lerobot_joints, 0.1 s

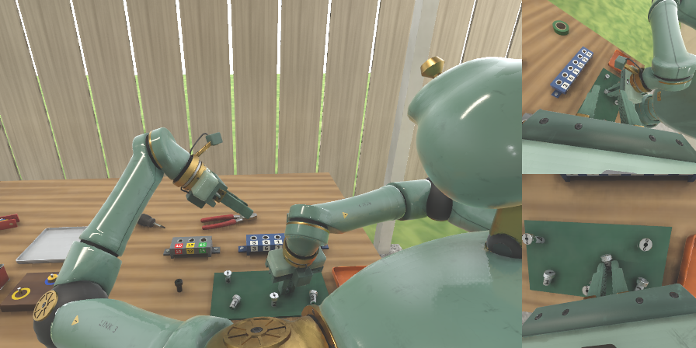R joints 100 -2 -93 97 -145 104 60, 465 105 842, 29 7 -95, 13 -99 -4, 11. L joints 78 49 -37 97 -102 112 -67, 522 189 1021, -5 -75 -66, -98 -9 19, 34. Torso joints 203. Camera -63 283 1370, 89 -20 -41, -22 -98 0
{"right_j1.pos": 100.4, "right_j2.pos": -2.3, "right_j3.pos": -93.1, "right_j4.pos": 96.5, "right_j5.pos": -144.7, "right_j6.pos": 104.0, "right_j7.pos": 60.4, "right_grip.pos": 10, "left_j1.pos": 78.5, "left_j2.pos": 48.6, "left_j3.pos": -36.5, "left_j4.pos": 97.2, "left_j5.pos": -102.4, "left_j6.pos": 112.4, "left_j7.pos": -67.5, "left_grip.pos": 31, "t1.pos": 203.2}

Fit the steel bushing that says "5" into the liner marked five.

{"right_j1.pos": 100.8, "right_j2.pos": -1.7, "right_j3.pos": -92.5, "right_j4.pos": 97.2, "right_j5.pos": -144.3, "right_j6.pos": 103.9, "right_j7.pos": 60.0, "right_grip.pos": 6, "left_j1.pos": 78.4, "left_j2.pos": 48.4, "left_j3.pos": -36.5, "left_j4.pos": 97.4, "left_j5.pos": -102.5, "left_j6.pos": 112.2, "left_j7.pos": -67.2, "left_grip.pos": 31, "t1.pos": 203.2}
